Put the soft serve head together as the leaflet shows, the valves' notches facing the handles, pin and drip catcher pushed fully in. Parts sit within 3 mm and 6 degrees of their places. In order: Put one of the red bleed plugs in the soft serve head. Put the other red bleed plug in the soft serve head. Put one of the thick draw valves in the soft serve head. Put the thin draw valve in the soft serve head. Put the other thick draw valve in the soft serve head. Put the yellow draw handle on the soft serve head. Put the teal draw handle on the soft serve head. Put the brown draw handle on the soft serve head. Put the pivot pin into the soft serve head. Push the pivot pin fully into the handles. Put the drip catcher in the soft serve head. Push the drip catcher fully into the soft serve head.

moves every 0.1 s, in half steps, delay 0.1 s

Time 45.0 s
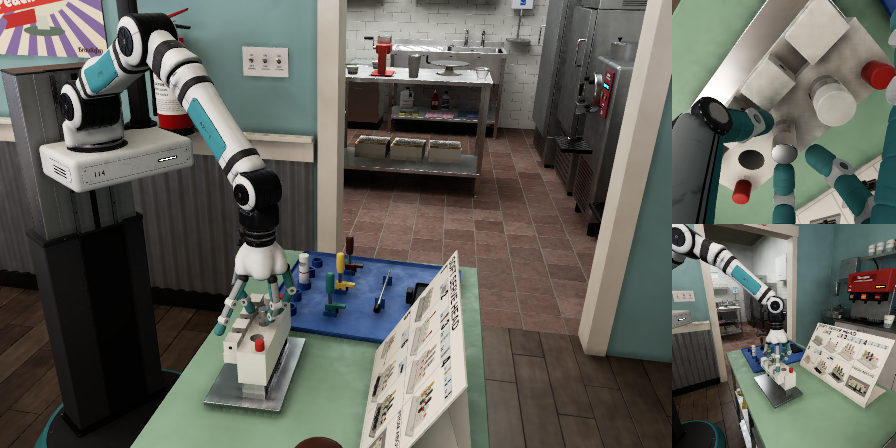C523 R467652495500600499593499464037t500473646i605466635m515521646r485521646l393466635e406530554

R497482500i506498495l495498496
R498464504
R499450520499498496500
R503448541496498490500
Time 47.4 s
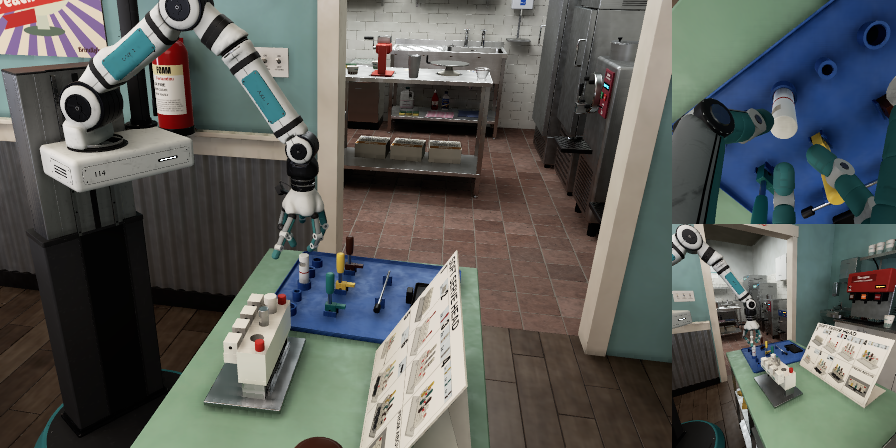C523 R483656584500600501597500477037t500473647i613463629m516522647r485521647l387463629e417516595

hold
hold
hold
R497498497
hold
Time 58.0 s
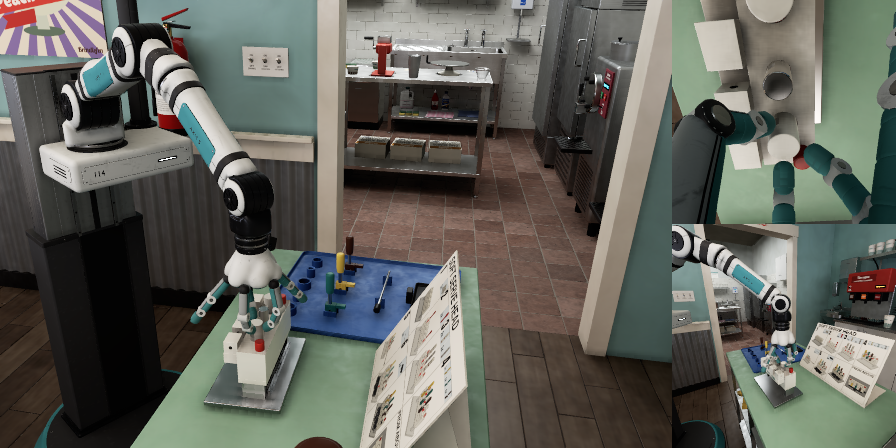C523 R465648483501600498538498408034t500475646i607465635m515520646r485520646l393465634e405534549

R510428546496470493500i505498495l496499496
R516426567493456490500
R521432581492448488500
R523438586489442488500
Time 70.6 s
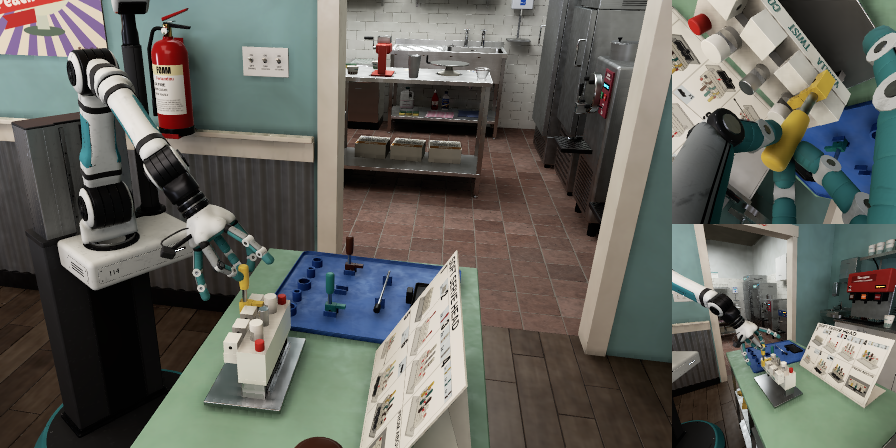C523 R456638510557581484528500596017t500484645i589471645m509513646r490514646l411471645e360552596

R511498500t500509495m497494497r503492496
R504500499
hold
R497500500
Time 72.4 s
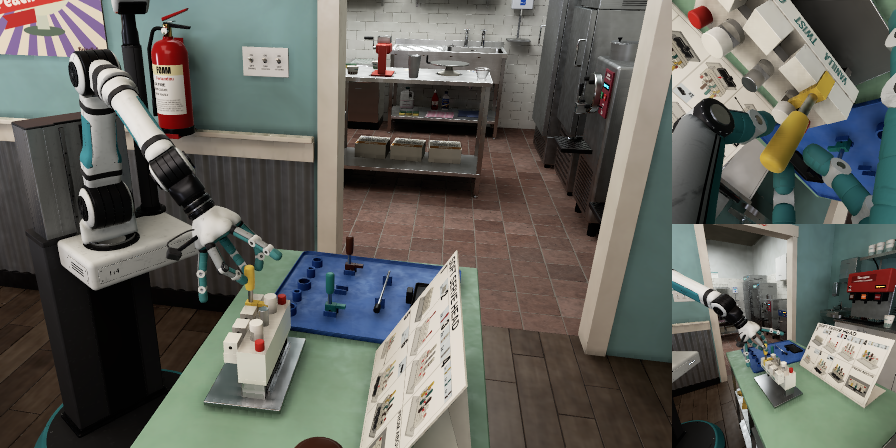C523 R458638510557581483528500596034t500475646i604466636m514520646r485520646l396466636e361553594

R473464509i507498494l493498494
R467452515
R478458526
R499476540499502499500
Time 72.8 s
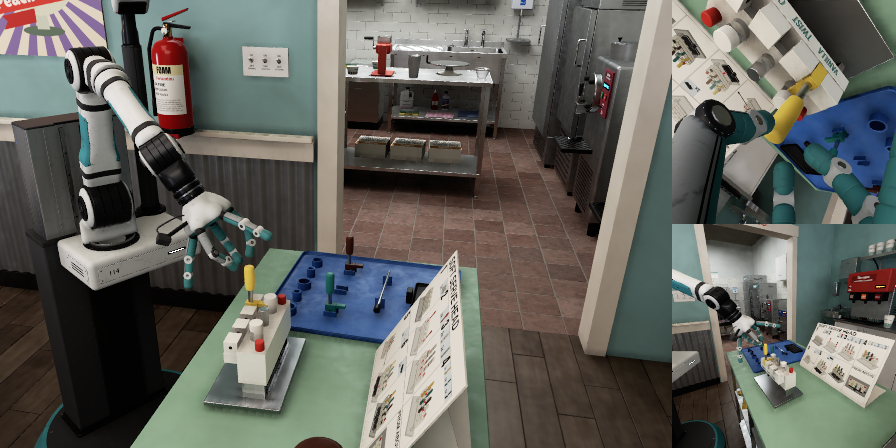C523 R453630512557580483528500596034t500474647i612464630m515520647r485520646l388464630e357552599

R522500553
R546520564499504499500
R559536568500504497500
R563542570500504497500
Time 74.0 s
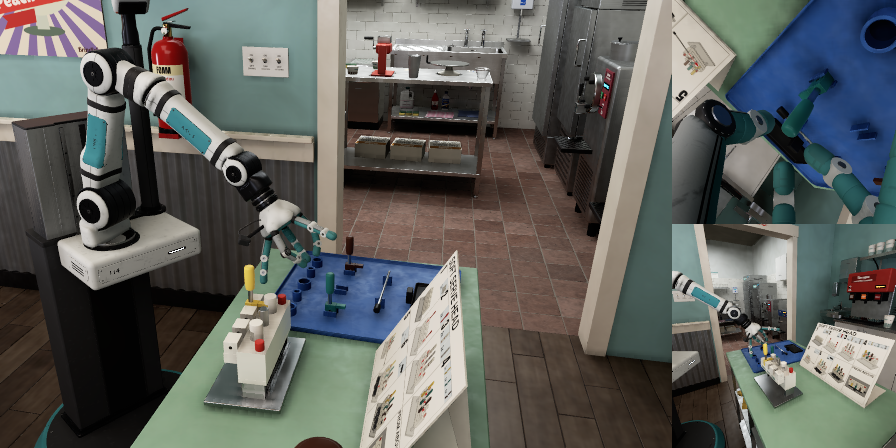C523 R488651552559577476536501593034t500474647i612464629m515520647r485520646l388464629e367553600

R519518512
hold
hold
hold
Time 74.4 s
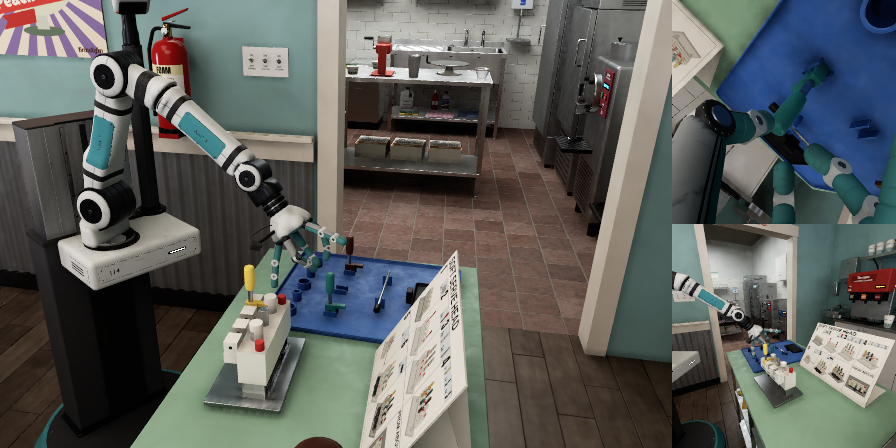C523 R492655555559577476536501593034t500474647i612464629m515520647r485520646l388464629e372554599

R497498500
R499500499501502499500
R507510496
R514520492
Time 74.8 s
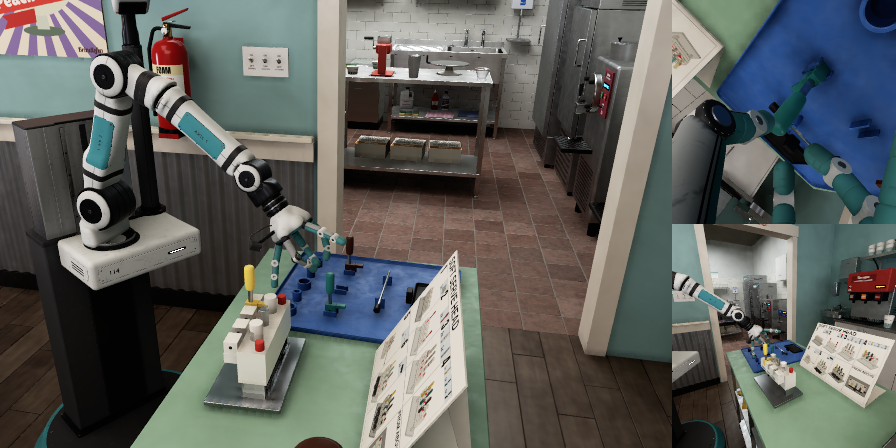C523 R492655555560577476537500593034t500474647i612464629m515520647r485520646l388464629e372554599

R520528489
R522528488500500497500
R519524491
R513520493
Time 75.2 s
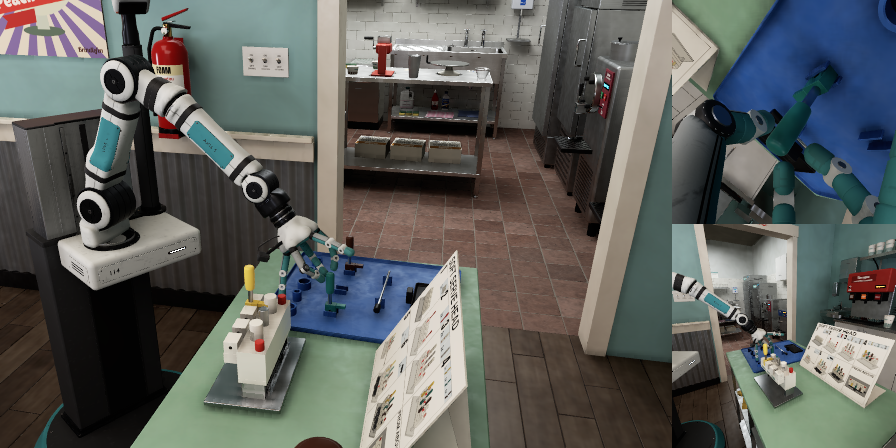C523 R497661553560576476537500593034t500474647i612464629m515520647r485520646l388464629e379556597

R506510497
hold
R497496500500500500500
hold
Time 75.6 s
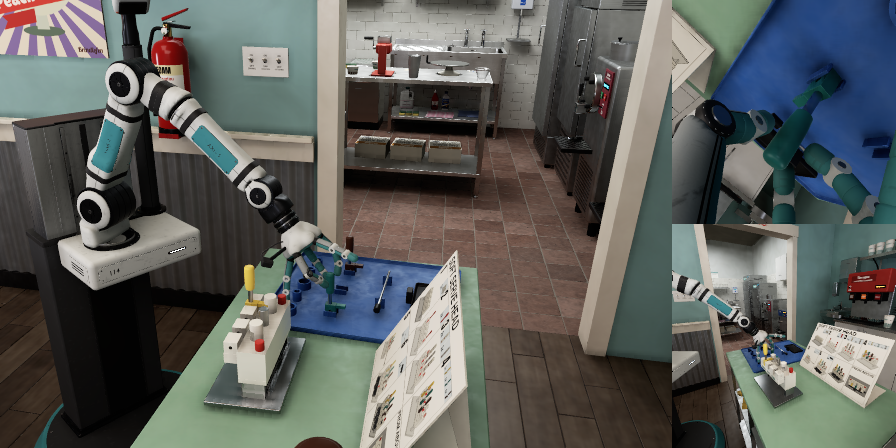C523 R499664552560576476537500593034t500474647i612464629m515520647r485520646l388464629e382558596

hold
Rt500502500m499498500r501499500
Rt500506500m497496500r503496500
Rm497496500r505494501
Rt500506500m497496500r503496500
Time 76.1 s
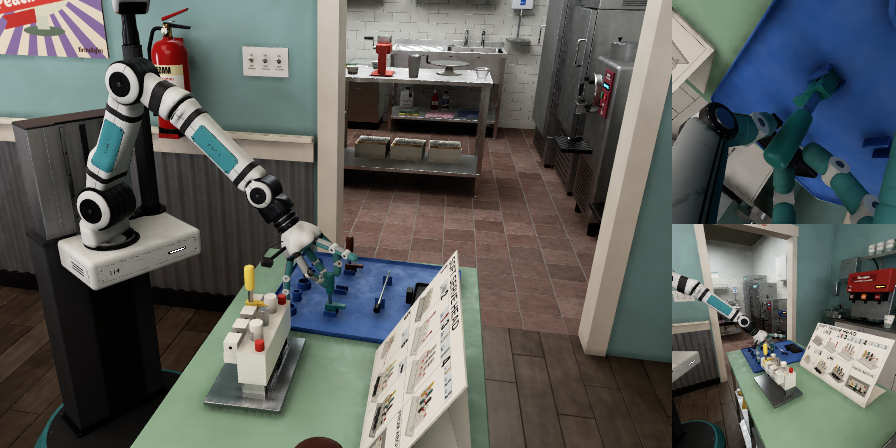C523 R499664552560576476537500593029t500478647i612464629m513518647r487518647l388464629e382558596

Rt500506500m497495500r503496500
Rm497495500r503496500
Rt500503498i500500501m498497498r503496498l501500500
Rt500507495i497501503m496495496r505493495l505501504
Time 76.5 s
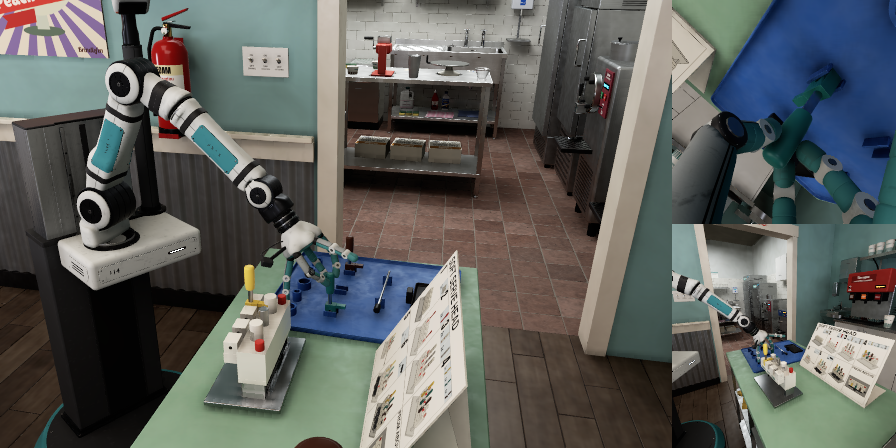C523 R499664552560576476537500593019t500483648i612464629m511514648r489515648l388464629e382558596

R497496500t500508494i494502505m496495495r505492494l506502505
R499482499t500509495i494502505l506502505
R496466498t500510495i494502505m496495497l506502505
R482460495i494502505r504492496l506502505
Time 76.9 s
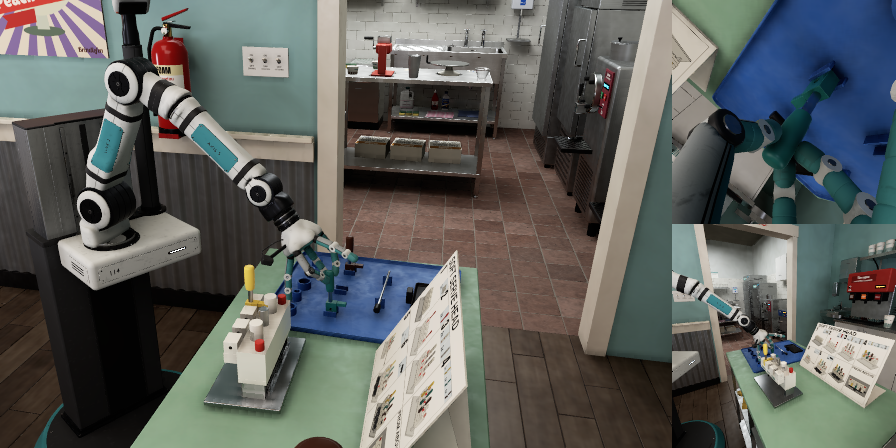C523 R499661552560576476537500593017t500483646i607465634m510513645r491514646l394465634e381557596

R465460492i494502504l506502504
R443454483500502500500i494502504l506502504
R424450478501504501500i493502504r505491495l506502504
R413448475i493502504l507502504
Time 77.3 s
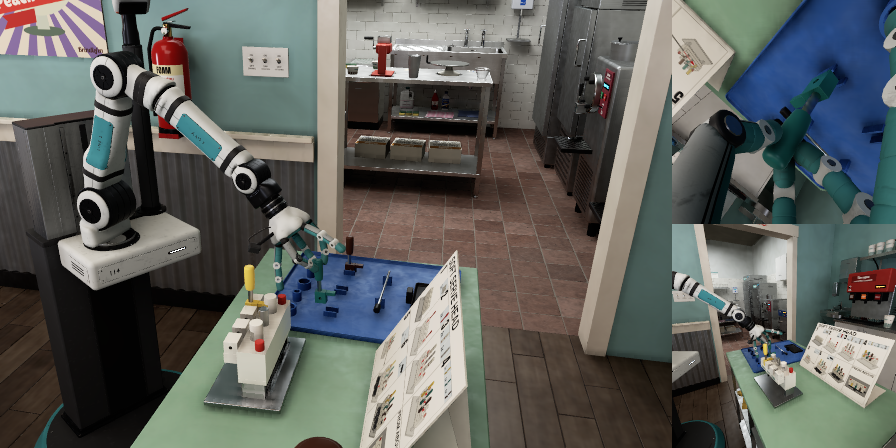C523 R490652549560576476538500592017t500484646i600468639m509513646r490514646l401468639e373554598

R410450475500502500500i493502504m497494497l507502504
R409452470499502501500i493502504l506502503
R409454467500504503500i494502503l505502503
R411458460
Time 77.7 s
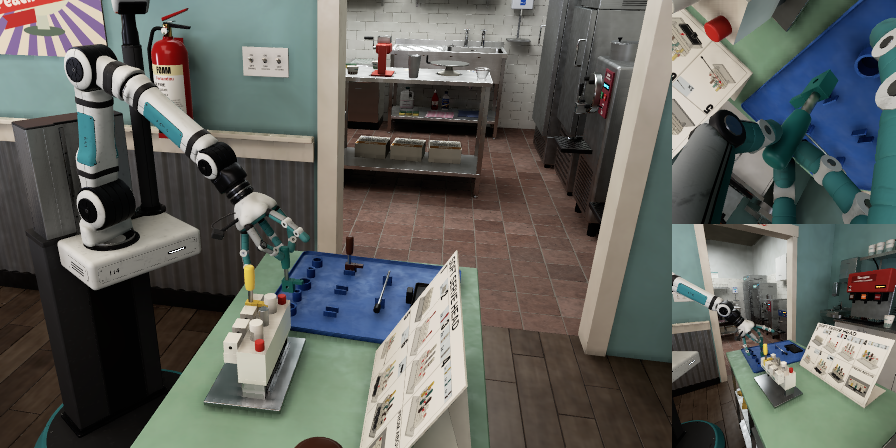C523 R471642543559576474540500592017t500484646i592470644m510513646r490514646l408470644e356551604

R414462452501504501500
R418466442500504503500
R426470433500504503500
R436478420500504503500
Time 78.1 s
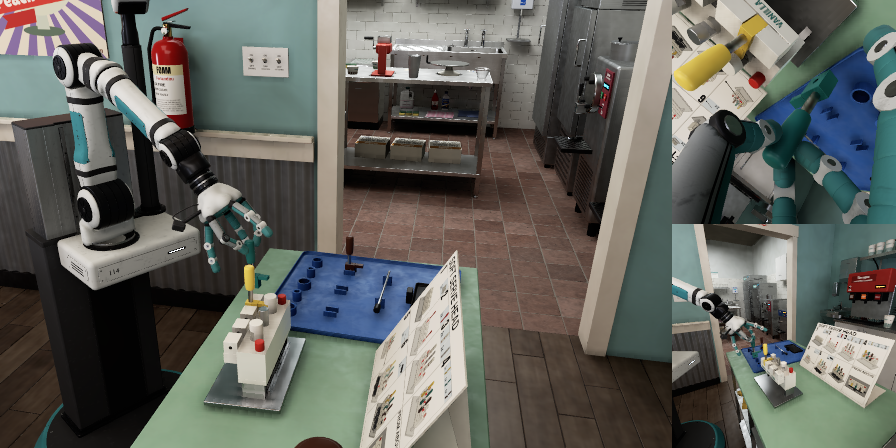C523 R453634533558577473542500591017t500484646i589471645m510513646r490514646l411471645e345551612

R445486412500504503500
R456494404500506503500
R468500401
R490508411500504500500
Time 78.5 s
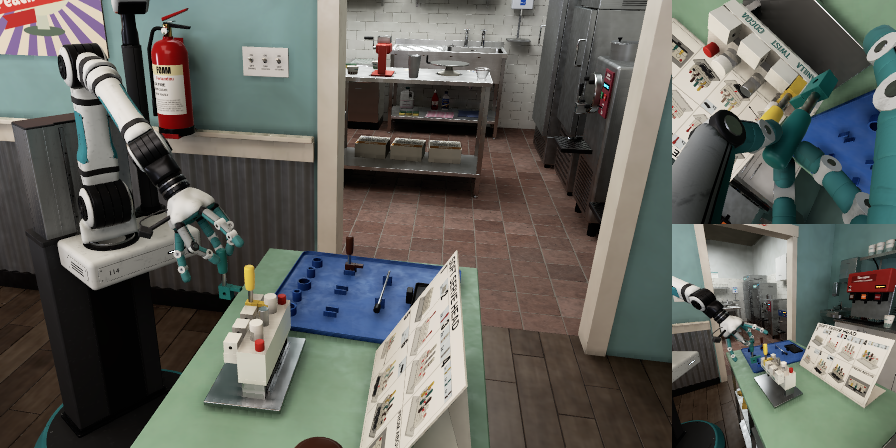C523 R443632513556578472545500589017t500484646i589471645m510513646r490514646l411471645e349551610

R509514425500504500500
R521518453
R523516478499502501500
R517506495
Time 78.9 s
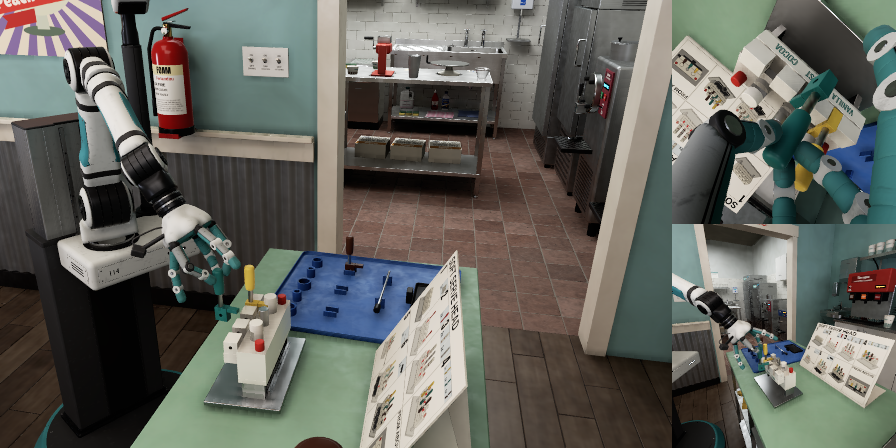C523 R445635500555579472546500589017t500484646i589471645m510513646r490514646l411471645e357552598

hold
hold
R496498501
hold
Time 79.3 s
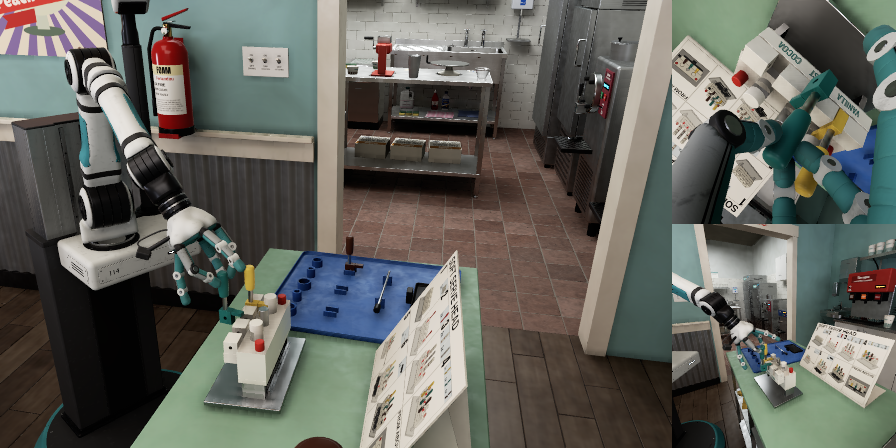C523 R447636499555579471547500588017t500484646i589471645m510513646r490514646l411471645e358552596

R503500500500498500500m498495497r504490495
R508502500500494503500
R513502499
R511500500
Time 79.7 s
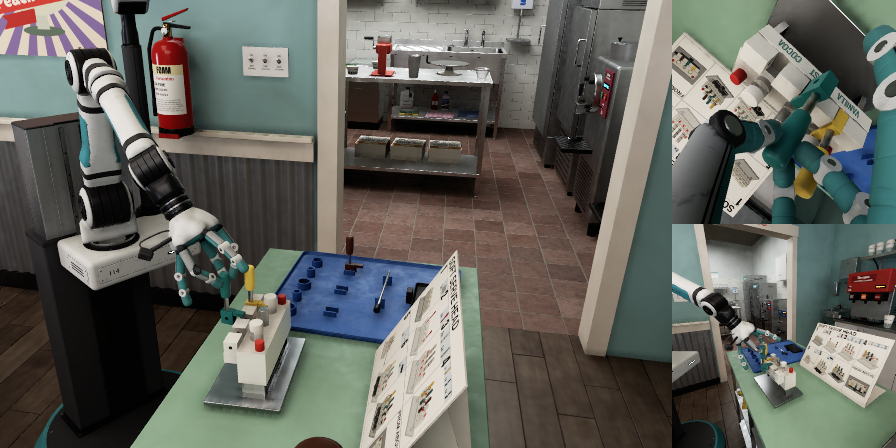C523 R448636499554579472544501590017t500484646i589471645m510513646r490514646l411471645e359552596

R507498502
R503498503
R501498501500492500500
R503500497500484500500
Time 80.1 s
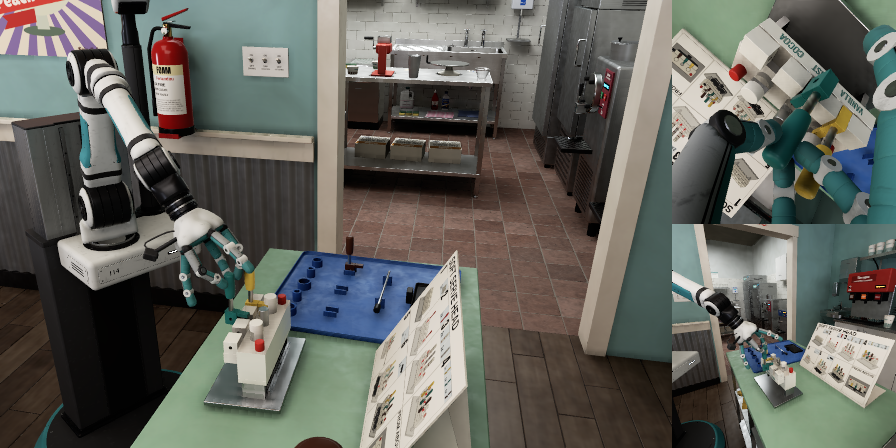C523 R450637500554579473544501590017t500484646i589471645m510513645r490514646l411471645e360552595

R507502490499478499500
R510504490500476497500
R513500493501484499500
R516500496500494500500
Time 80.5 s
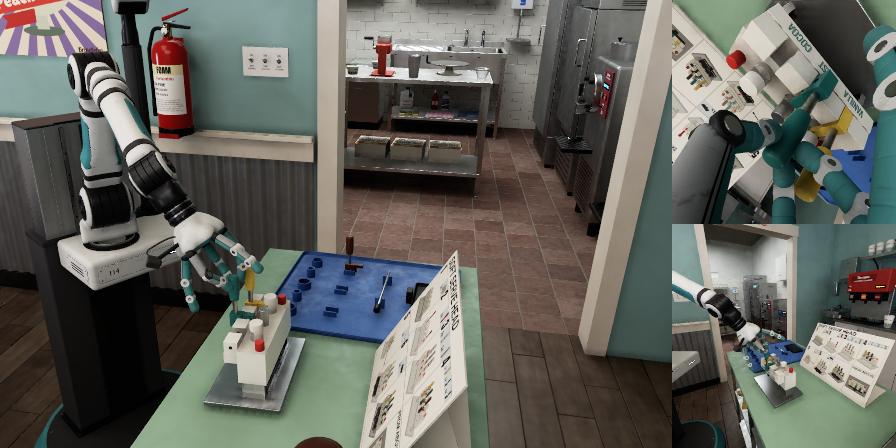C523 R452637498558579481529501596017t500484646i589471645m510513645r490514646l411471645e362553590

R516498499
R510498499
R504498499
R501500499m499496498r505490494
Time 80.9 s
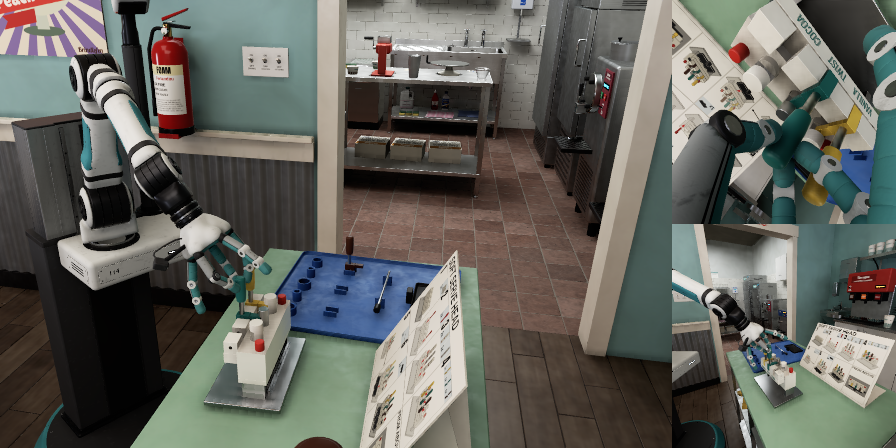C523 R455638498558579482528501596017t500484646i589471645m510513645r490514646l411471645e364554588

R500500500
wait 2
Rt500505497m499498499r502495497
Rt500499500m499500500r500499500
Rm500501500r500501500
Rm501501500r500501500
Rt500500499r499501500
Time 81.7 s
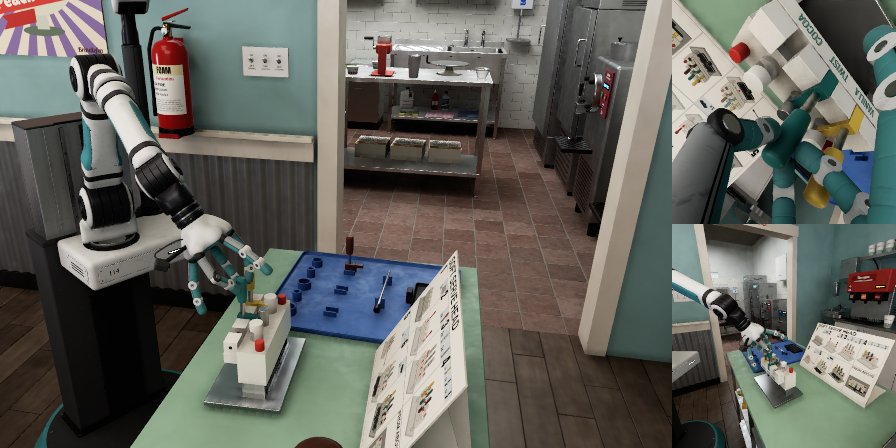C523 R456638497558579482528501596019t500482646i589471645m510514646r489515647l411471645e364554588

Rt500499500m502501500
Rt500495500i502499499m504504500r497504500l498499499
Rt500493501i511496494m504506501r496505500l488496493
Rt500494500i516495491l484495490
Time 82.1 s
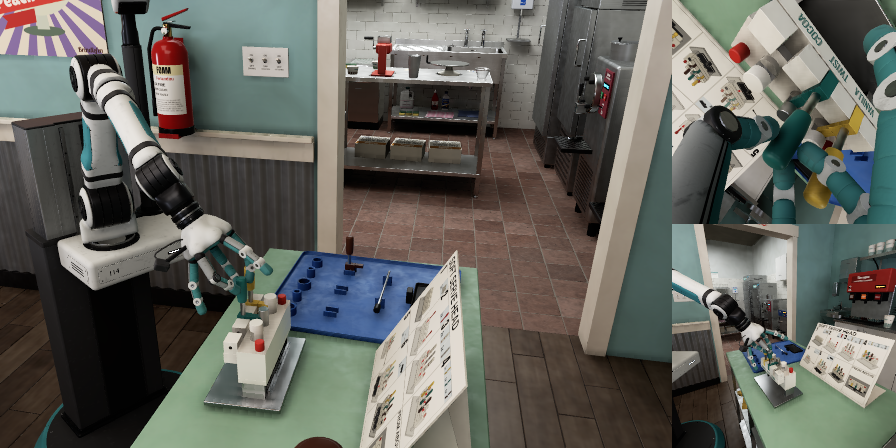C523 R456638497558579482528501596025t500479646i590471645m512516645r488517646l410471645e364554588

Rt500497500i515495490l483494488
Ri512496491l488496491
Ri509497493l491497493
R491490503i507498495
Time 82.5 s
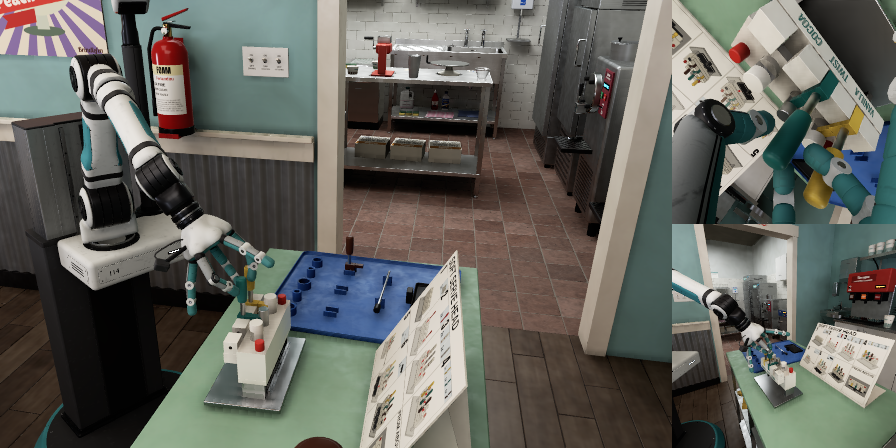C523 R456638497558579482528501596034t500475646i607465634m514520646r485520647l392465633e364554588

R480476508l497499497
R471460513
R468454522i501499498
R480462543i502499498
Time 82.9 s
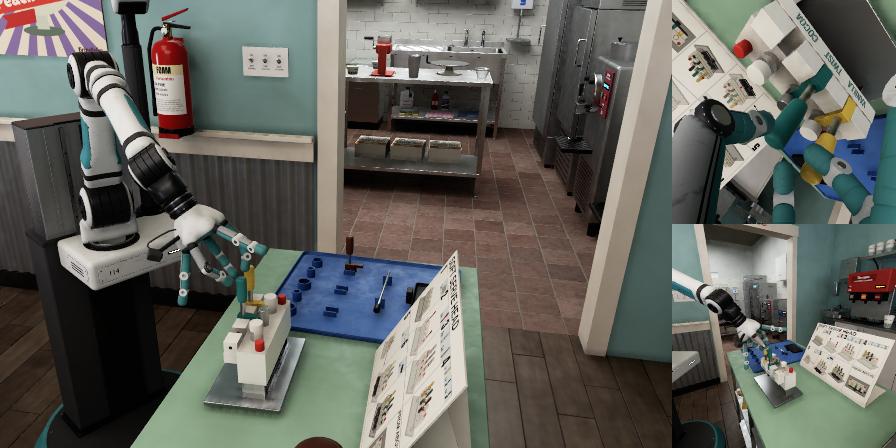C523 R452632499559579482528501596034t500475646i611464631m515520646r485520647l390464632e361553591

R502476572500502500500i503499497l498499498
R524494593
R538508599500502500500i502500498
R545516600501502499500l496499496
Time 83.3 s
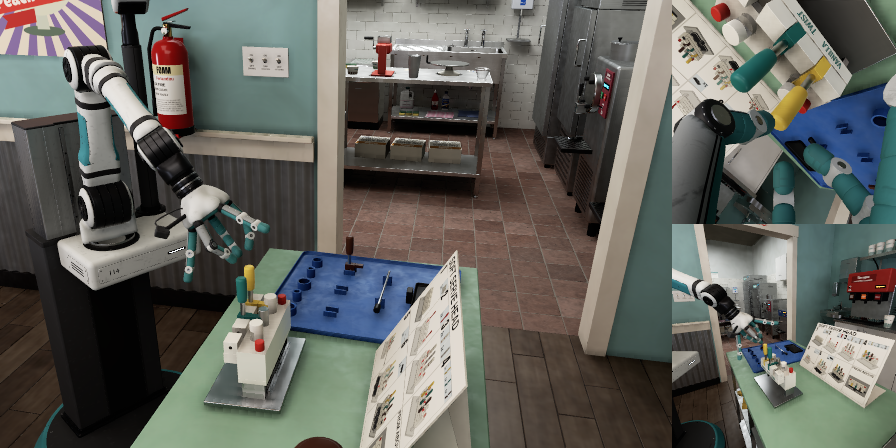C523 R454629516558579481529501596034t500475646i612464630m515520646r485520647l390464632e355551601

R548520598i502499498
R548522598500502497500
R549524596
R549522596i501500499
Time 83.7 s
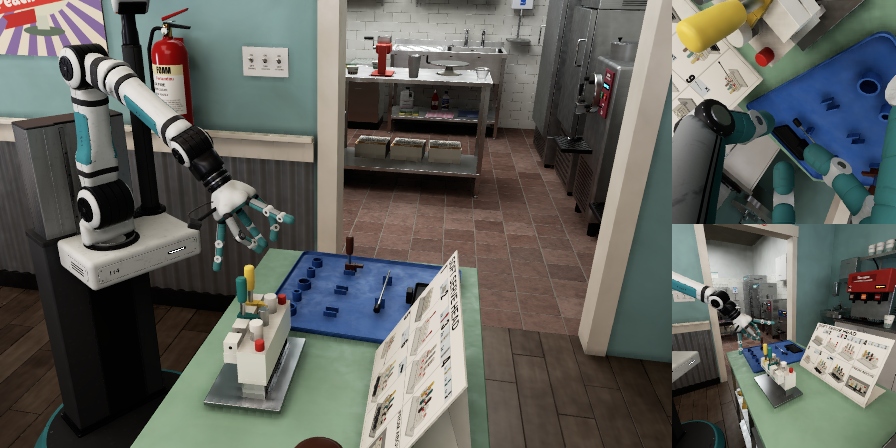C523 R465634537559578479531501595034t500475646i613463629m515520646r485520647l390464632e351551607

R549524596501502499500
R549524596
R549524596
R549522596501502499500
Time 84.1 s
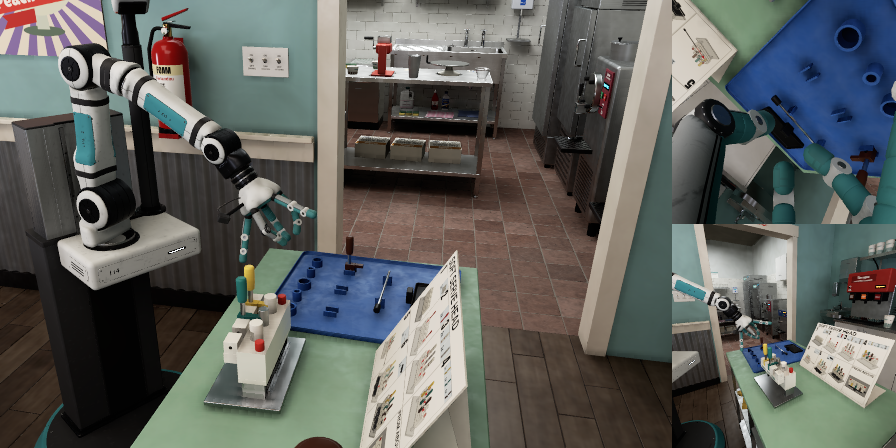C523 R476639558559578479532501595034t500475646i613463629m515520646r485520647l390464632e351551607

R549522596
R549524596502502496500
R548524595
R548524595
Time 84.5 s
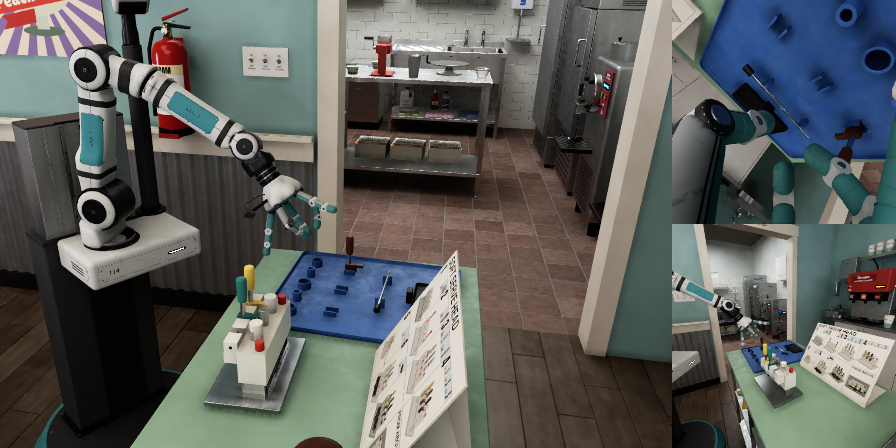C523 R487644579559577478534501594034t500475646i613463629m515520646r485520647l390464632e358551606

R551524595501502499500
R549526594
R550528588501502499500
R542526571
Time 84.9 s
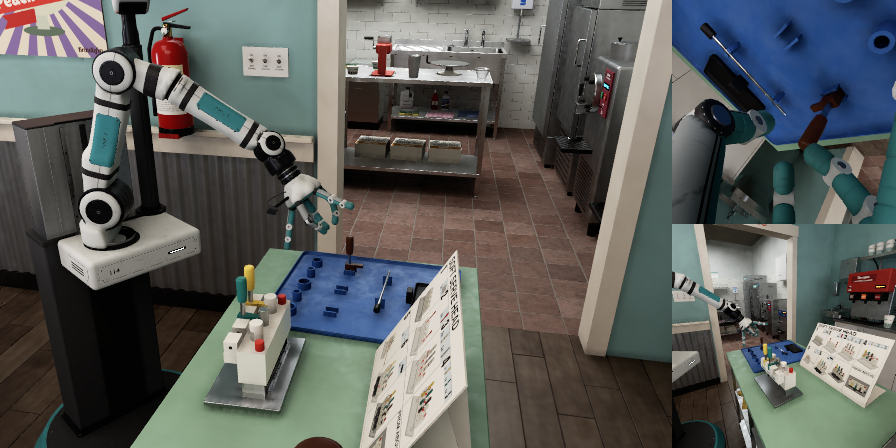C523 R498650599559577477535501594034t500475646i613463629m515520646r485520647l390464632e369553608

R532522546
R519512523500500497500
R507504507
hold
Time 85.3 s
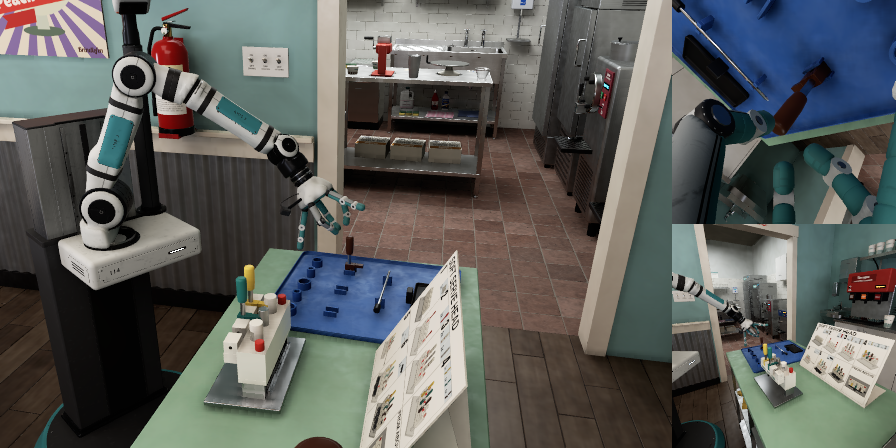C523 R505655608560577477536500593034t500475646i613463629m515520646r485520647l390464632e379556611

R497498500
hold
R501504499
R510514493
R517524489
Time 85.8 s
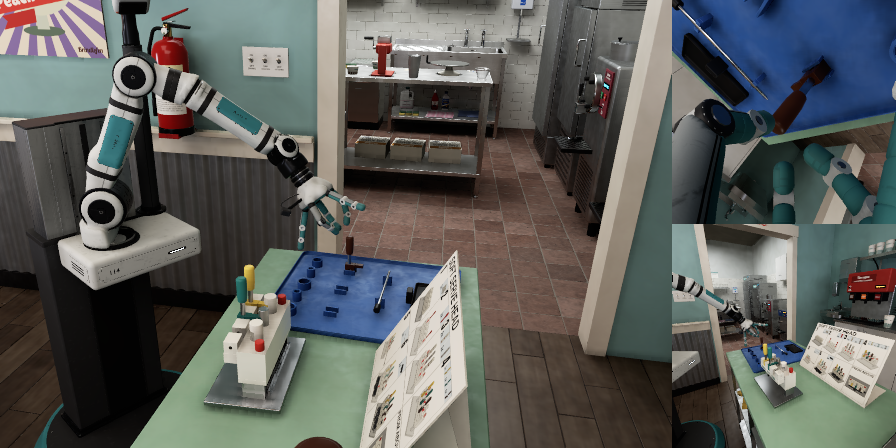C523 R505655608560576477536500593034t500475646i613463629m515520646r485520647l390464632e380556611

R522530488
R523528489501500499500
R519524491
R509516495
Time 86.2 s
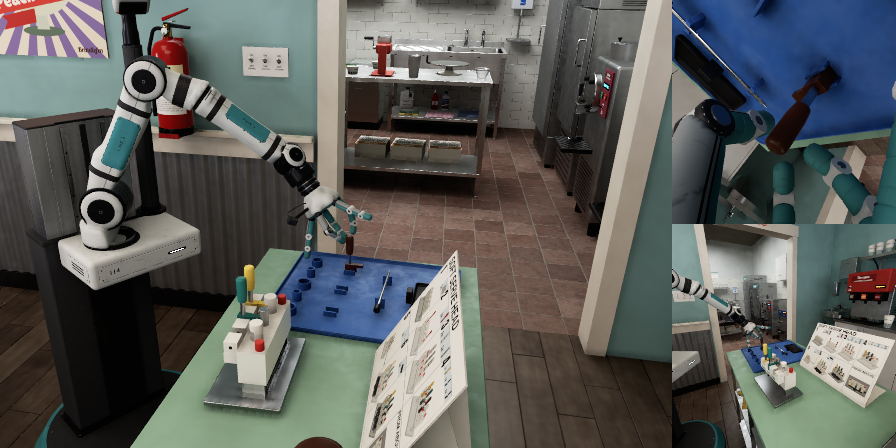C523 R510661606560577477536500593034t500475646i613463629m515520646r485520647l390464632e386559611

R501504499
hold
hold
hold
Rt500501500m499499500r501499500l497499497
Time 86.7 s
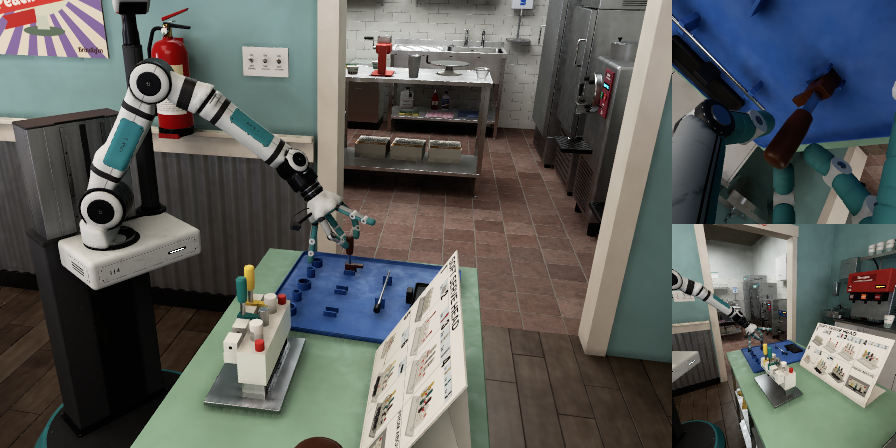C523 R512664606560576477536499593034t500475646i613463629m515520646r485520647l390464632e389560611

Rt500505500m497496500r503496500
Rt500508500m495493500r505493500
Rt500505500m497496500r503496500
Rt500505500m497496500r504495500
Rt500501499m499499499r501498499
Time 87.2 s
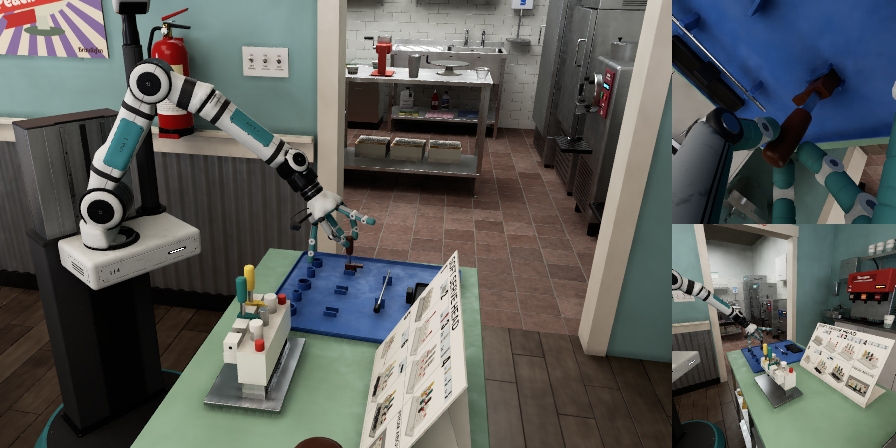C523 R512664606560576477536499593022t500481647i613463629m511515647r489515647l389464631e388560611

Rt500505498i498501502m497496498r503496498l499500499
Rt500508495i494502505m495494496r505493495l502501502
R499496499t500510495m495493496r506492495l505502505
R499482499i494502505l507502505
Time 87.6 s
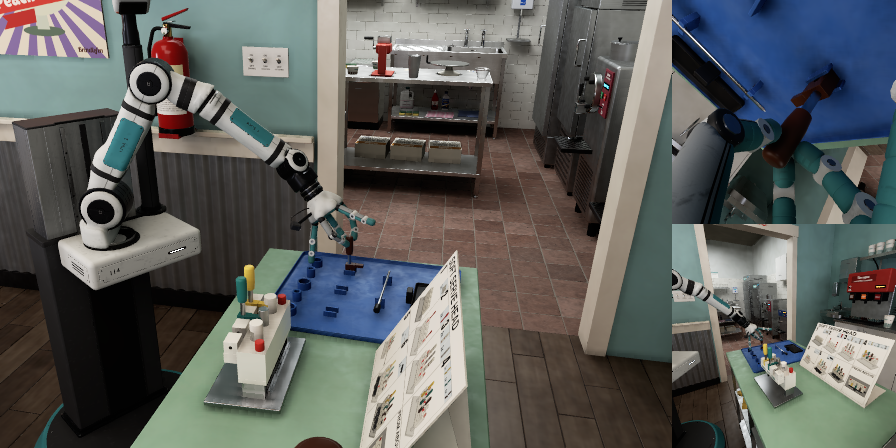C523 R512664606560576477536499593017t500483646i610465632m509513646r490514646l391465633e388560611

R496466498i494502505l507502505
R483462488t500506497i494502505m498496497r503495497l506502505
R468464475i494502504l506502504
R448462456500502500500i494502504m498496498l506502504
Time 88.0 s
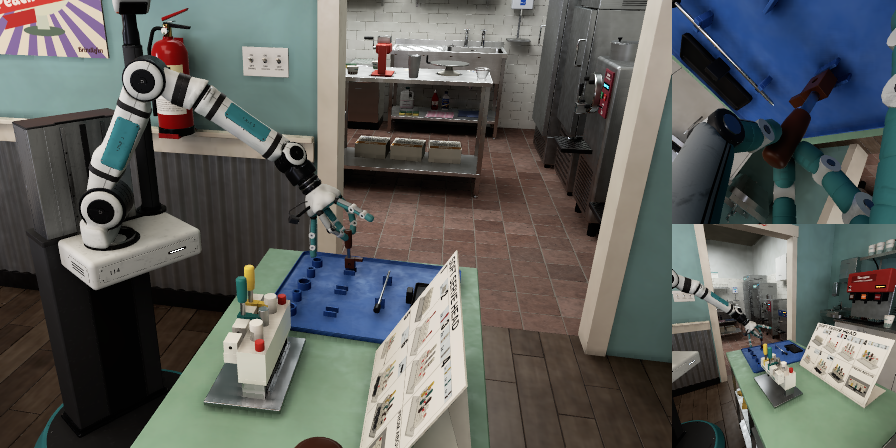C523 R510658604560576477536499593017t500483646i603467637m509513645r490514646l399467639e385558610

R432458443i493502504
R423460435501502501500i493502504l504501502
R420462432500502503500i493502504m497495497r503494497
R419462431t500508496i494502503m496494496r504493496l503501502
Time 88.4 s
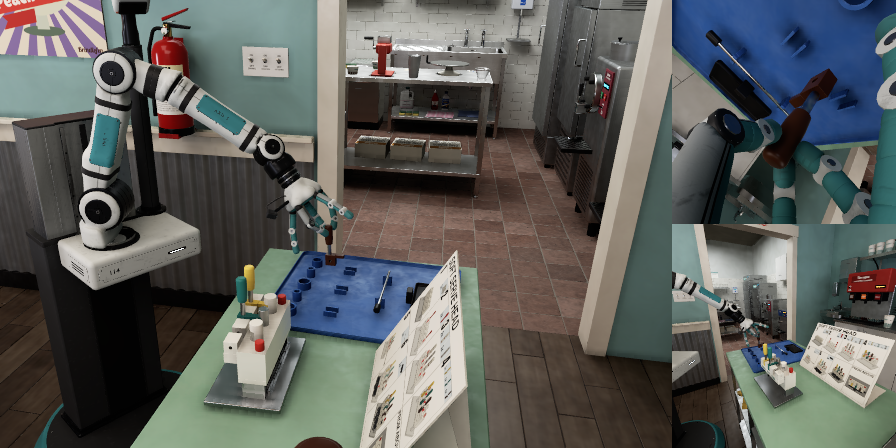C523 R495650591560577477537499593017t500483646i595469642m509513646r490514646l405469642e370553607

R420464430499504501500t500509496i495501502r504492496l503501502
R422466428t500509495m496493496
R422466428l501500500
R425468425501502501500
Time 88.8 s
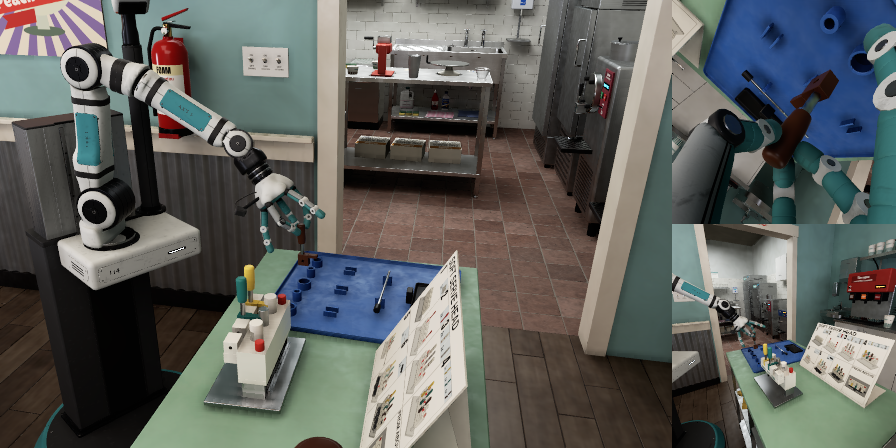C523 R479642576559577476538499592017t500483646i589471645m509513645r490514646l408470644e352551607

R428470420501504501500
R432474416l502501501
R435476413499502501500
R438478410499504501500
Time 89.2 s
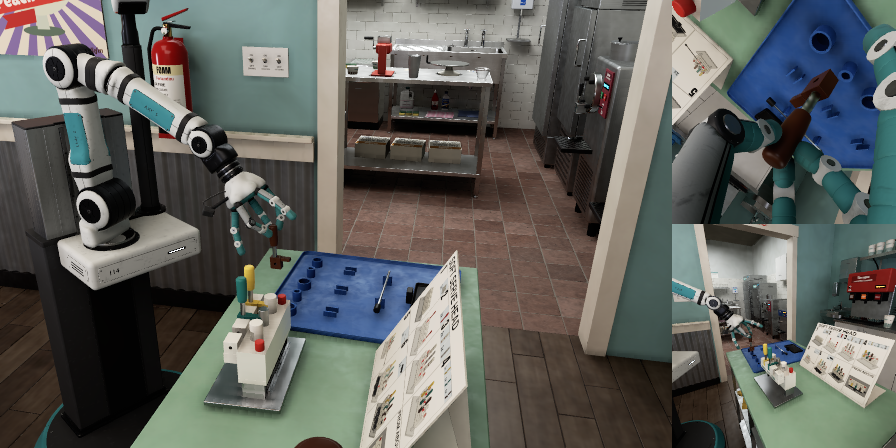C523 R463636559559577476540499592017t500483646i589471645m509513645r490514646l408470644e340552611

R442480406
R447484402500502503500
R449488399500504503500
R455492397t500508496m497494497r504493496l501500500
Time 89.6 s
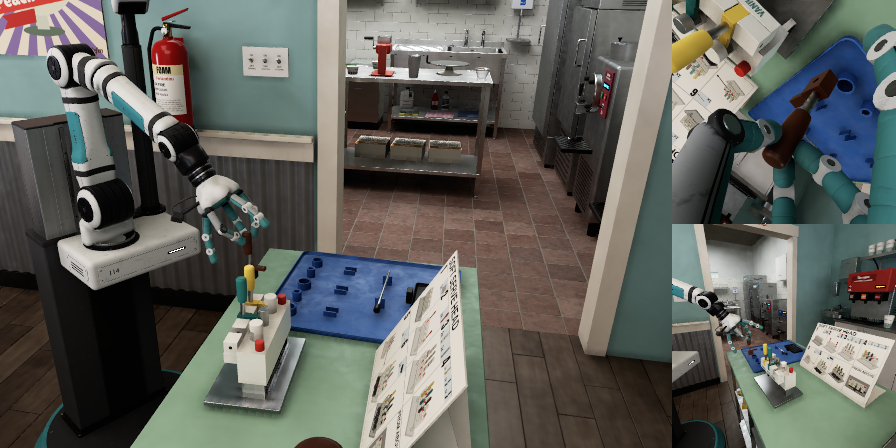C523 R451633539557578475542499591017t500483646i589471645m509513645r490514646l410471645e340552615

R461494397t500509495m496493496r504492495
R465496396499504501500
R468498393
R472500392499504501500r504492496
